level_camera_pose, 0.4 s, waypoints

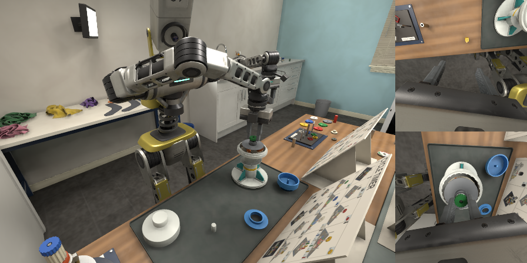R 213 364 677, 0 100 0, 83 0 -55, 27. L 328 302 918, 1 100 0, -93 1 -38, 70. Base. Camera 578, -1 44 90, 100 3 0
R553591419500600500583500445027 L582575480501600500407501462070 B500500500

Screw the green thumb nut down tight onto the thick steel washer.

R553591419500600500583500445039
